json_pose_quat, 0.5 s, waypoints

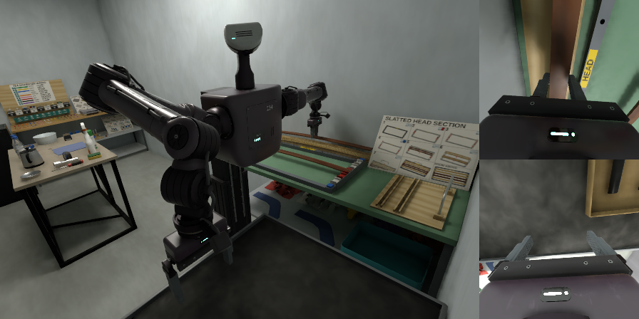R 387 -474 1043, 0 0 -100, 0 -100 0, 110. L -100 769 893, 1 0 -100, 1 -100 0, 38. Base. Camera 708 -632 1441, -69 60 -40, 68 72 -9
{"right": {"position": [0.387, -0.474, 1.043], "rotation": [0.000, 1.000, 0.000, -0.001], "gripper": 0.110}, "left": {"position": [-0.100, 0.769, 0.893], "rotation": [0.001, -1.000, -0.006, -0.003], "gripper": 0.038}, "base": [0.000, 0.000, 0.000]}

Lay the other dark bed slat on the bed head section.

{"right": {"position": [0.387, -0.475, 1.042]}, "left": {"position": [-0.101, 0.583, 0.895], "rotation": [0.002, -1.000, -0.004, 0.002], "gripper": 0.000}}
